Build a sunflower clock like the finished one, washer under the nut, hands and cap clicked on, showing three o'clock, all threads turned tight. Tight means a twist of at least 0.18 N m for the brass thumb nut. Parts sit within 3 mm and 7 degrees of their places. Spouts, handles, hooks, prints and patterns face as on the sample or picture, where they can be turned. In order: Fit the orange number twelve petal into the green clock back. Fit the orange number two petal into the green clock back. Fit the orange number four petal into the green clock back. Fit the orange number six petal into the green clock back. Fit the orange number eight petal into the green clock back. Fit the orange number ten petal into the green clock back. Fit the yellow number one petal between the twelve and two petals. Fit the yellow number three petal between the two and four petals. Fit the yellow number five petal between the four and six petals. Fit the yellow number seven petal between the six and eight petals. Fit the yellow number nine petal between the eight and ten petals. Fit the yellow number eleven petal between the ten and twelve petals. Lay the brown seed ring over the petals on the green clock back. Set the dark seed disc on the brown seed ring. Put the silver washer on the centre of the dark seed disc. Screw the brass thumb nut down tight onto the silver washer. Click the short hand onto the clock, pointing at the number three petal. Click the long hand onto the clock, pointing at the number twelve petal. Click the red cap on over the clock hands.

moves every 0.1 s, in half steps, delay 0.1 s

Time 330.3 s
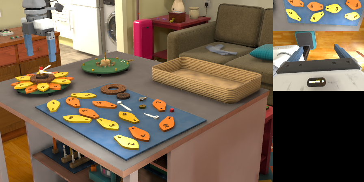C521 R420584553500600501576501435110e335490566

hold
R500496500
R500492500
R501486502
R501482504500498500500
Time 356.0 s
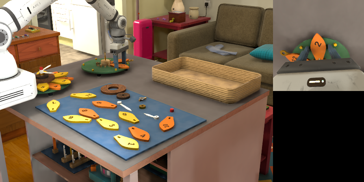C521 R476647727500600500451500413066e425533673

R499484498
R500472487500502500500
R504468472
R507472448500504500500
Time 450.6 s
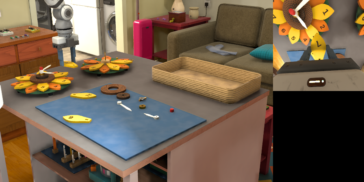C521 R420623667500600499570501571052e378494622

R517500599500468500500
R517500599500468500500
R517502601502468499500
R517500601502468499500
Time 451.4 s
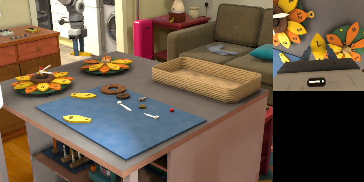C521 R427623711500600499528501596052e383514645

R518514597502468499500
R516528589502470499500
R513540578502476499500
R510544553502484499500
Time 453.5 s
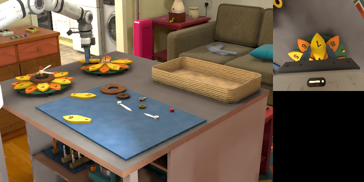C521 R433642739500600500498500600052e388553664

R500512500500500500514
hold
R500506500
hold
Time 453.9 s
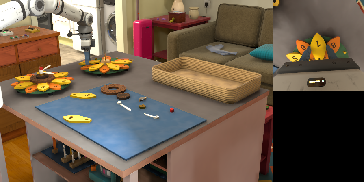C521 R433644739500600500498500600057e388555664

hold
hold
hold
R499494498
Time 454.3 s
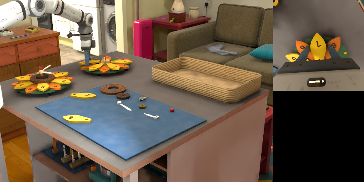C521 R433645739500600500498500600066e388555664

R499486496
R500478487
R501476475500502500500
R502478451
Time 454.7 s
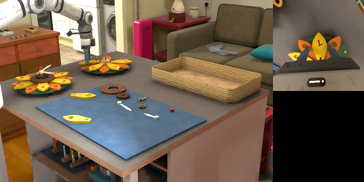C521 R433642737500600500498500600066e388552663

R502486429500504500500
R502494410500506500500
R503498399500506500500
R504498394498506501500
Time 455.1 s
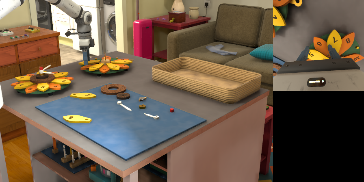C521 R433640721500600501502499600066e389535656

R502498393498506501500
R502500393500506500500
R504500393500508500500
R504498393498508501500
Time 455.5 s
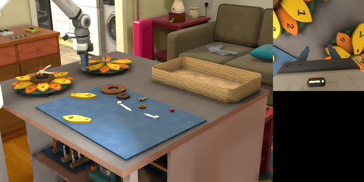C521 R434640698500600501507499600066e390521646

R504498393498506501500
R502500393498506501500
R504500393498506501500
R504500393500506500500
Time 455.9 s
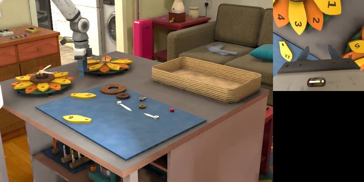C521 R435640675500600500512500599066e392511634

R504500393500506500500
R502498393498506501500
R504498393498506501500
R504500393500506500500
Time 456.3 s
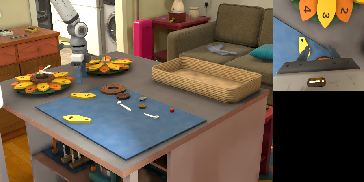C521 R436639652500600500516500599066e394504623

R504500393500508500500
R502500393498508501500
R504500393498506501500
R504500393498506499500
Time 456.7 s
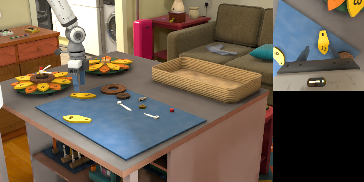C521 R437639629500600500522500598066e396500610

R504498393498506499500
R502498393500506500500
R504500393500506500500
R504500393498506501500
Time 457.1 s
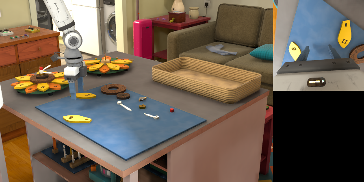C521 R437639605500600501526499597066e398497597

R502500395498506501500
R503502405498506501500
R503506418500506500500
R501512441
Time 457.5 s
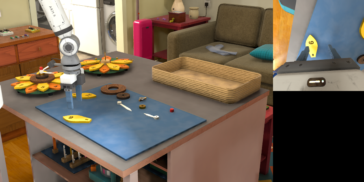C521 R438640584500600500530500595066e400497584

R502516464498502501500
R501514483
R500510494
hold
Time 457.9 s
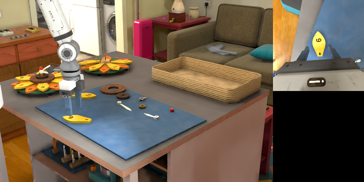C521 R438643577500600500532500595066e402499578

R500502500
hold
hold
hold
R501506502
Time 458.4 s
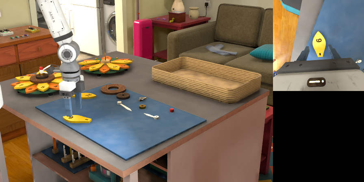C521 R438643577500600500532500595066e403499578

R501516504
R501526504
R501530504
R501528502
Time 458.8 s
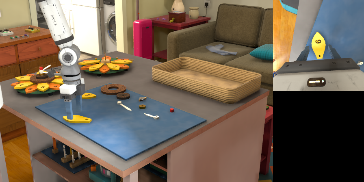C521 R439647578499600500532500595066e405501578

R500522500
R498512501
hold
R500500500
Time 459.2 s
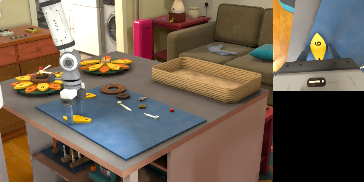C521 R439651578500600500532500595066e409505578

R500500500499500498460
R500500500499500498460
R500500500500500500460
R500500500500500500460
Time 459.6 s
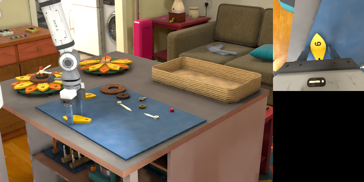C521 R439651578500600500532500595060e409505579

R500500500500500500460
R500500500500500500490
R500500500500500500490
R500500500500500500490
hold
hold
hold
hold
R500500500500500500511
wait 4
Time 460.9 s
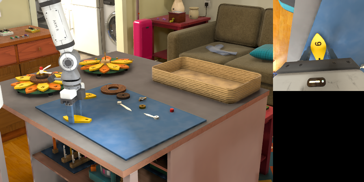C521 R439651578500600500532500595052e409505578

hold
hold
hold
R500496500
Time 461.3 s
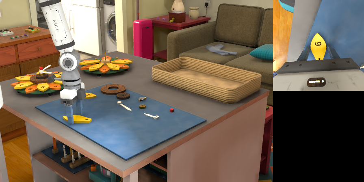C521 R439651578500600500532500595063e409505579

R500488500
R500476500
R499466498
R499464498
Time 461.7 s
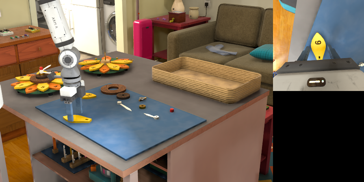C521 R439648578500600500532500595063e407503579

R500472500
R500482500
hold
R500498500
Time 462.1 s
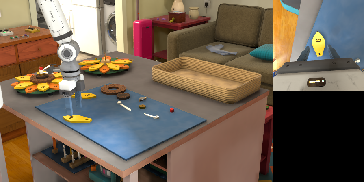C521 R439642578500600500532500595063e402499579

hold
hold
B503500500
B510500500
B521500500
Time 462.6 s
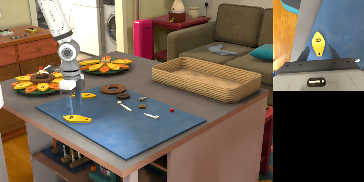C521 R439642578500600500532500595063e402499579

B530500500
B538500500
B542500500
B544500500
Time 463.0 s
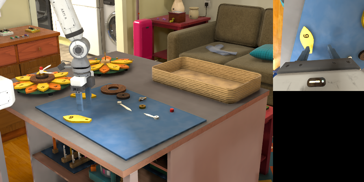C521 R449642589500600500532500595063e411499588

B542500500
B537500500
B528500499
B518500499
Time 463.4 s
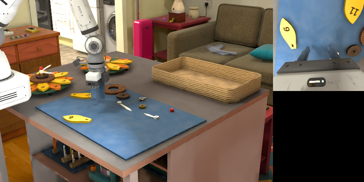C521 R461643601500600500532500595063e423499600

hold
hold
hold
hold
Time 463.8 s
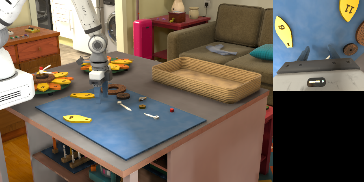C521 R462642603500600500532500595063e426499604

R500498500 B500500500
R500488500
R499476502
R498460513500502500500
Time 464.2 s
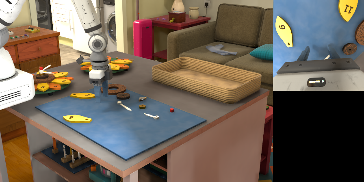C521 R463641603500600500532500595063e425498604

R498446528500504500500
R494440552500506500500
R491444574500510500500
R488458593500512500500
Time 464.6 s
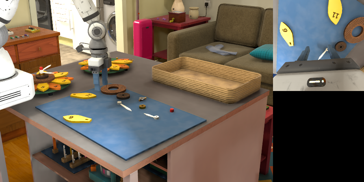C521 R462630611501600500535500594063e417491607

R488474606500514500500
R487490612501514502500
R487498612502514501500
R487500612502514499500
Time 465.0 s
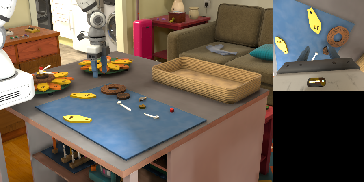C521 R459625634500600499544501590063e410488618

R487500612502514499500
R487502612502514499500
R487502612502514501500
R487500612502514501500
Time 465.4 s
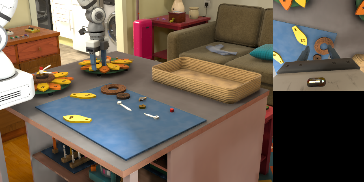C521 R456625658500600499553500585063e409490630

R487500612500514500500
R487500612500514500500
R487500612502514499500
R487500610502516499500
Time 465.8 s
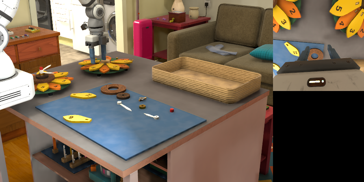C521 R453625682500600499562501578063e408494643

R487500610502514499500
R487500610502514499500
R487500610502514501500
R487500610502514501500
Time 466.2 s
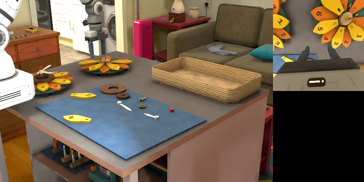C521 R450625706500600499570500571063e406500655

R487500612500514500500
R487500612500514500500
R487500610502514499500
R488500608502514499500
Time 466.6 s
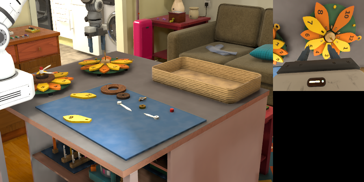C521 R447625730500600499578501563063e405510667

R488502606502514499500
R487506598502512499500
R490510584502510499500
R492520559500508500500
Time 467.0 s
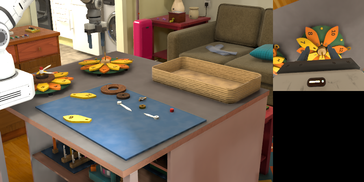C521 R444626752500600499583500555063e404523679

R496534537500506500500
R499540517
R499540504
R500532500
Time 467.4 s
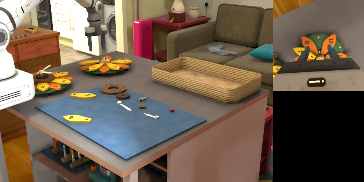C521 R444633759500600499585500552063e404533685

R500524500
hold
R499504498
hold
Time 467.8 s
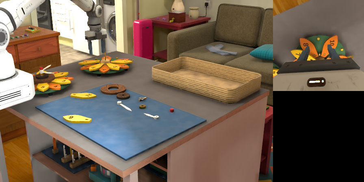C521 R444637759500600499585500552063e405536687

hold
hold
R499498496
R498496492500500500460
R496496480500500500460
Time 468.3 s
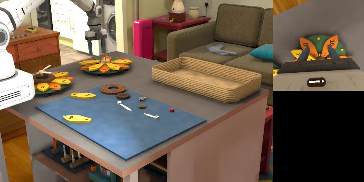C521 R443637759500600499585500552063e405536686

R494496466500500500460
R489498449500500500460
R486498439500500500460
R486500437500500500460
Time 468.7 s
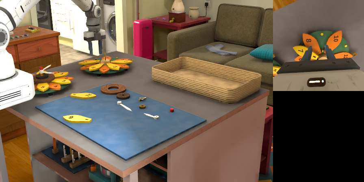C521 R442637752500600500585500552039e404529683

R487504443
R490512459
R495514474
R497512488
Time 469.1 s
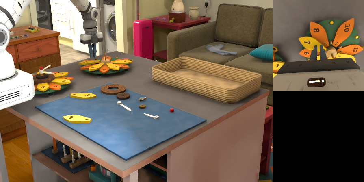C521 R439638740500600500585500552003e404521678

R498508494
R499506498
hold
hold
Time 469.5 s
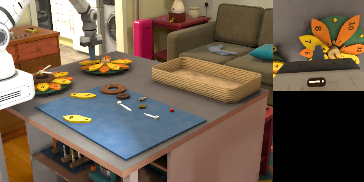C521 R439640738500600500585500552000e404521678

R500498500
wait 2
R500502500
R500506500
R498508501
R498510501
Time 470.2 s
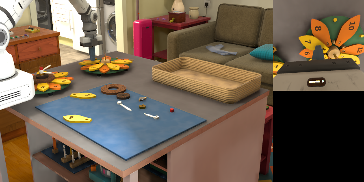C521 R439641738500600499585500552000e404522678

R499510498
R499512498
R500510500
hold
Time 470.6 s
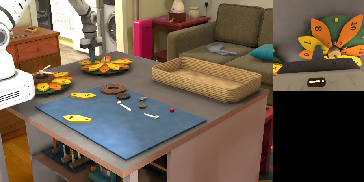C521 R439643738500600499585500552000e404523679

R500506500
hold
hold
R500498500
R500490500
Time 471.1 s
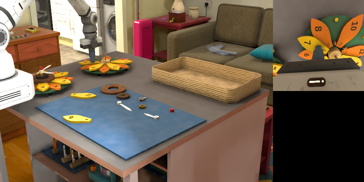C521 R439643738500600500585500552000e404523679

R501476496500502500500
R500468487500504500500
R504474472500512500500
R509484452500522500500
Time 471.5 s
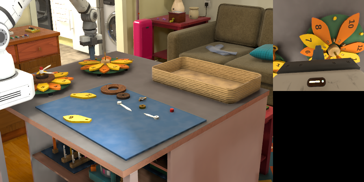C521 R439638737500600500586500550000e404520677

R512490428500532500500
R514496406500540500540
R517498395500546500540
R518500390500548500540
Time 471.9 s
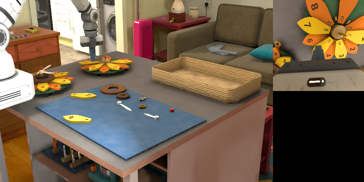C521 R442637720500600500596500526004e405512669

R516500391500548500540
R513498390500548500540
R511498390500548500540
R511500388500548500500
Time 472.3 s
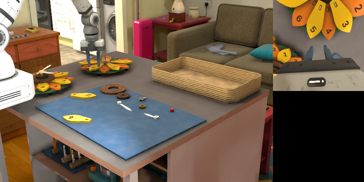C521 R445637696500600500600500490040e408504658

R509500389500548500500
R508500391498548501500
R505500390498548501500
R503500391500548500500
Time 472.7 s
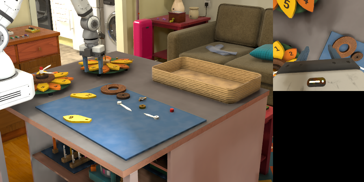C521 R447637672500600500590500456066e411498646

R501498389500548500500
R498500388498548501500
R497500390498548501500
R495500391500548500500
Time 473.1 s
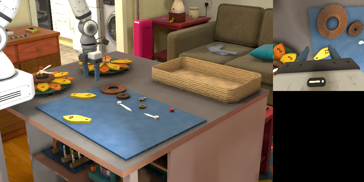C521 R447637648500600500568500427066e414494633

R492500390500548500500
R490500388498548501500
R488500389498548501500
R486500389498548499500
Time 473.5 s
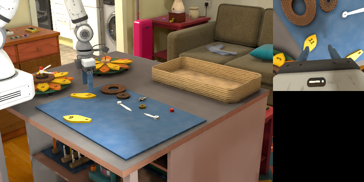C521 R446637625500600501537501407066e415491619

R484500390498548501500
R484500390500548500500
R484498388500548500500
R482500391498546501500
